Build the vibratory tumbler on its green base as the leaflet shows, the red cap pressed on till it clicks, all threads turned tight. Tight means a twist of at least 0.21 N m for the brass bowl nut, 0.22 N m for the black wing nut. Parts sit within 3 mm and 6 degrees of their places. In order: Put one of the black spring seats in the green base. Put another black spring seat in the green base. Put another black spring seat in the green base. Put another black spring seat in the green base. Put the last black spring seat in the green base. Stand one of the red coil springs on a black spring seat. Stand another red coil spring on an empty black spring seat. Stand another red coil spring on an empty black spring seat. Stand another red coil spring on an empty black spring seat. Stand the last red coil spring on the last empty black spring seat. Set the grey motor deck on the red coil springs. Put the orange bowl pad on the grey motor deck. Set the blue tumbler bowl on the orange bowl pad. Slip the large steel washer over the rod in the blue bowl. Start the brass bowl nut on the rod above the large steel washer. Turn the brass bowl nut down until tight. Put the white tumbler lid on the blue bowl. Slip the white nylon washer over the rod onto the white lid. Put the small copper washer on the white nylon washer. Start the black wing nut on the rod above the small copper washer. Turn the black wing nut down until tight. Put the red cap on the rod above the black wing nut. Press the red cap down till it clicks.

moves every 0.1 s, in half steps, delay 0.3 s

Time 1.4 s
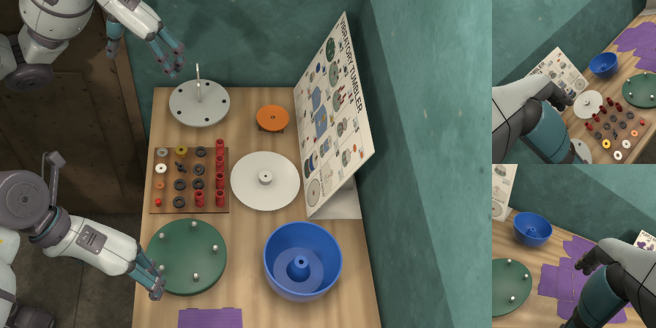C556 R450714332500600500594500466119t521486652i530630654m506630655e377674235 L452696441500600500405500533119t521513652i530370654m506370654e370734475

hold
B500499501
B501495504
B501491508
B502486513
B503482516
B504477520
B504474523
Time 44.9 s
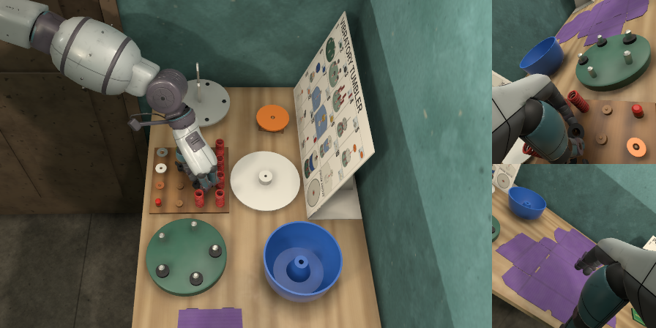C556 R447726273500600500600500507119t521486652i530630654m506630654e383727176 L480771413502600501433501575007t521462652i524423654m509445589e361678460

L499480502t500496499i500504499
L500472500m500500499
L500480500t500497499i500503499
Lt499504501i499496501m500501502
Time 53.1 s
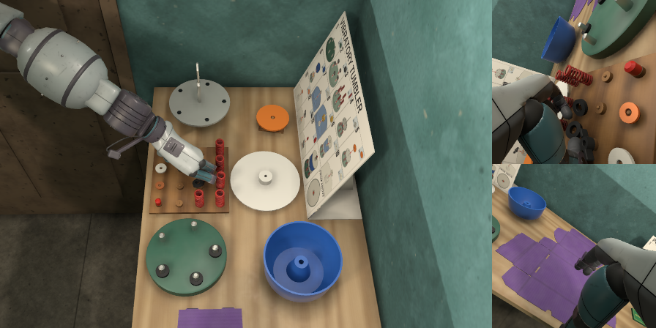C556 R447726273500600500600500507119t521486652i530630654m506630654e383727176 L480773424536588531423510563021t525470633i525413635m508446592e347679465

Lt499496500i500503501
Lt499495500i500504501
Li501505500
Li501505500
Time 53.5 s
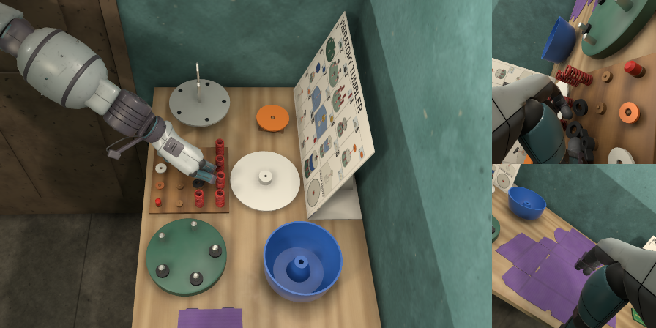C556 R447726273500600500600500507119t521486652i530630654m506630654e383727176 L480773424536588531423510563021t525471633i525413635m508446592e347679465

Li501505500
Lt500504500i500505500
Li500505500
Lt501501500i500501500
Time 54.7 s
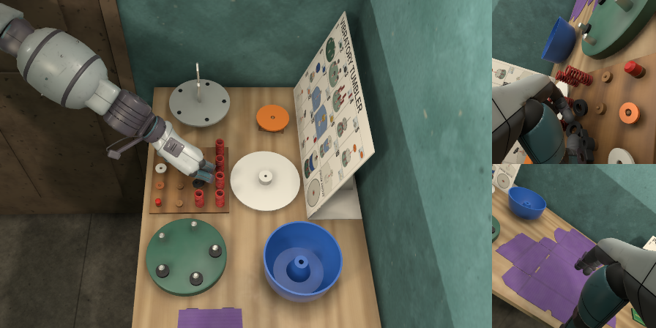C556 R447726273500600500600500507119t521486652i530630654m506630654e383727176 L480773424536588531423510563011t524465633i526423635m509446588e347679465

L500448500
L500446500m500499498e493468508
L500454500
L500466500
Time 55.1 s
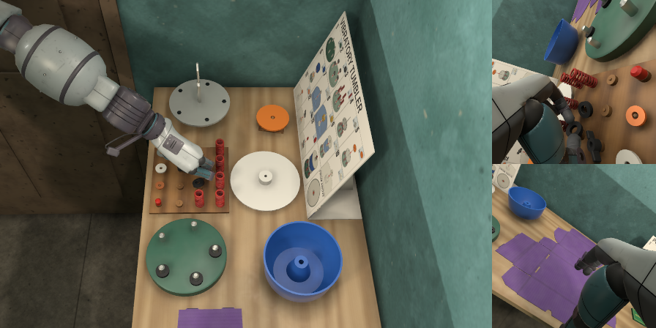C556 R447726273500600500600500507119t521486652i530630654m506630654e383727176 L480767424536588531423510563010t524465633i527423636m509446583e345676466

L500480500
hold
hold
hold
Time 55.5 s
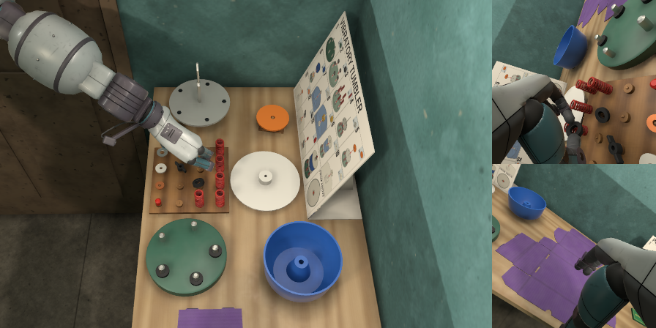C556 R447726273500600500600500507119t521486652i530630654m506630654e384727176 L480759424536588531423510563011t524465633i527423636m509445581e344671467

hold
L493500483494500505500
L486502464489500507500
L478502437482502511500
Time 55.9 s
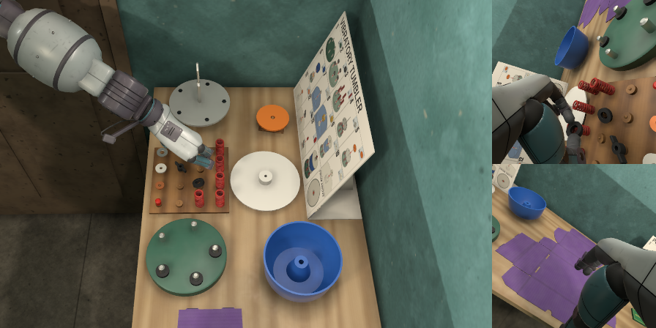C556 R447726273500600500600500507119t521486652i530630654m506630654e384727176 L480758424536588531423510563011t524465633i527423636m509445581e344671467

L469504415476502516500
L466502406471502518500
L465504403471502518500
L466504406471504518500
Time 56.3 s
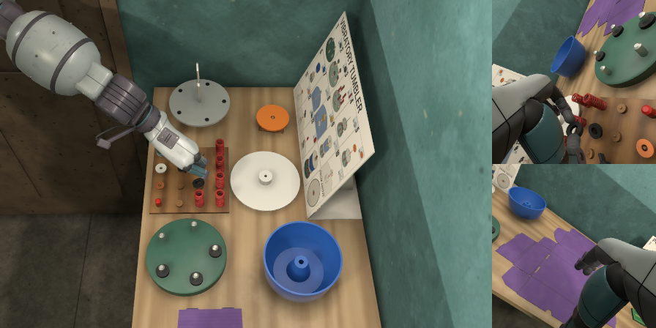C556 R447726273500600500600500507119t521486652i530630654m506630654e384727176 L476759411529594519422512562011t524465633i527423636m509445581e345671467

L467504408472504517500e519504493
L471504418473502515500e519504493
L474504427477502514500
L478506441482502511500
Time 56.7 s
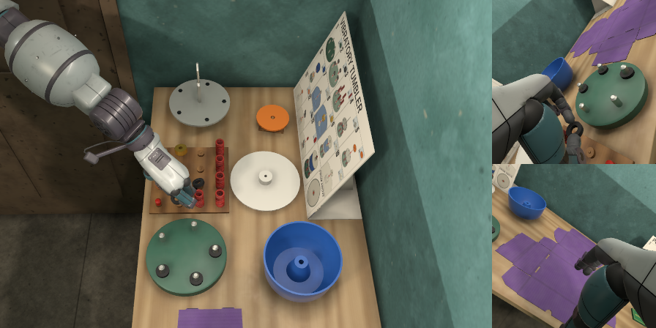C556 R447726273500600500600500507119t521486652i530630654m506630654e383727176 L468760390517598499422514561011t524465633i527423636m509445581e348673466

L485502454485502508500
L488510471490500505500
L494514486494500505500
L497510495
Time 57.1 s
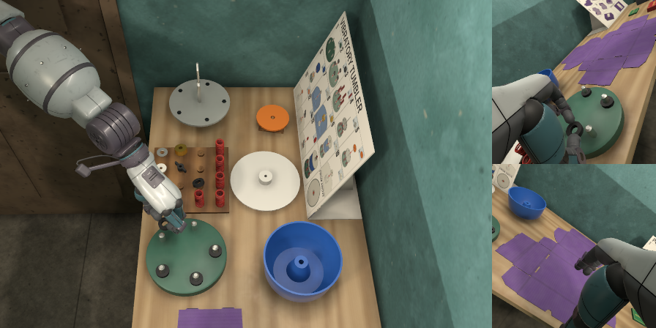C556 R447726273500600500600500507119t521486652i530630654m506630654e384727176 L463761377509598485422516560011t524465633i527423636m509445581e351675465

hold
hold
L499504498
L499508498
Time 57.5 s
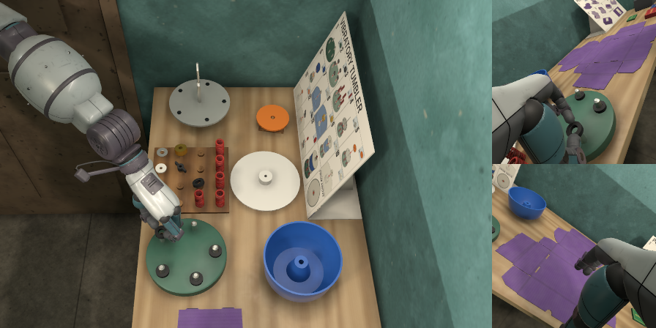C556 R447726273500600500600500507119t521486652i530630654m506630654e384727176 L462763375507598483421516560011t524465633i527423636m509445581e352676464

L501512498
L501516498
L500524500
L500530500
L500530500t500498500i500505498m500500499
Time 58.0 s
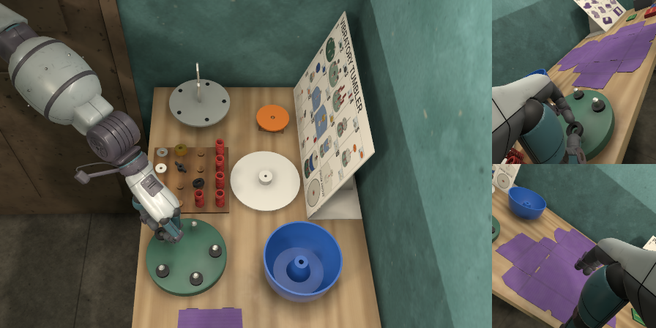C556 R447726273500600500600500507119t521486652i530630654m506630654e384727176 L462764374507598483421516560011t524465633i527423636m509445581e353677464

L500520500
L500510500
hold
hold
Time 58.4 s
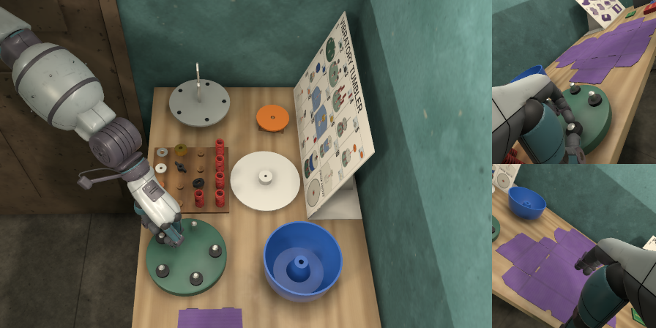C556 R447726273500600500600500507119t521486652i530630654m506630654e384727176 L462770374507598483421516560010t524465633i526423636m509445581e354679463

hold
Lt500499500i500502499
Lt500500499i500500501
Lt500501500i500499500
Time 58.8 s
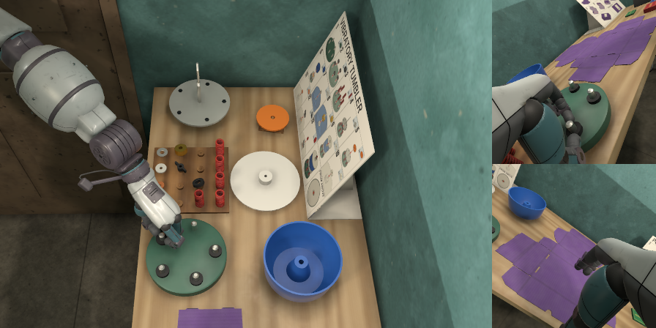C556 R447726273500600500600500507119t521486652i530630654m506630654e384727176 L462771374507598483421516560010t524465633i526423636m509445580e354679463

hold
Lt500502500i500498499
Lt500502500
Lt500505500i499495500m500500501
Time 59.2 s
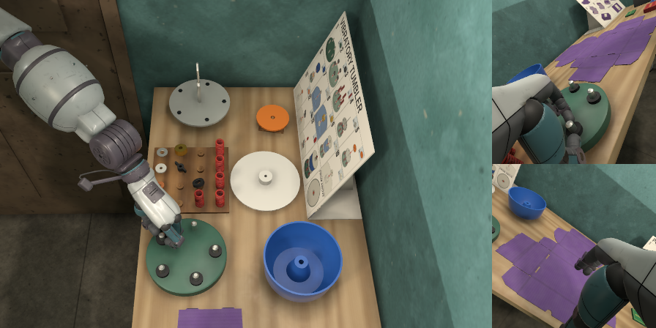C556 R447726273500600500600500507119t521486652i530630654m506630654e384727176 L462771374507598483421516560011t524465633i526423636m509445580e354679463

Lt500507501i499491500m500501506
Lt500505500m500500507
Lt500501500m500500508
Lm500500507
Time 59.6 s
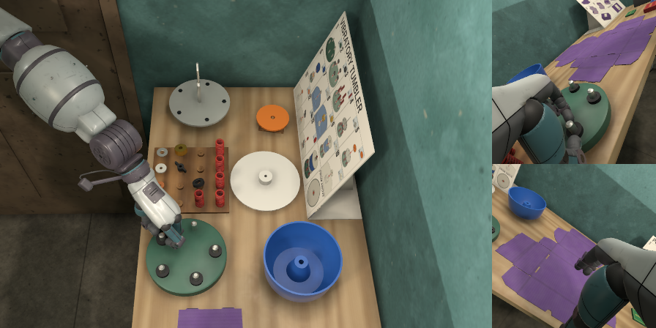C556 R447726273500600500600500507119t521486652i530630654m506630654e384727176 L462771374507598483421516560017t524469633i526419635m509445581e354679463

hold
L500494500
L500486500
L500476500
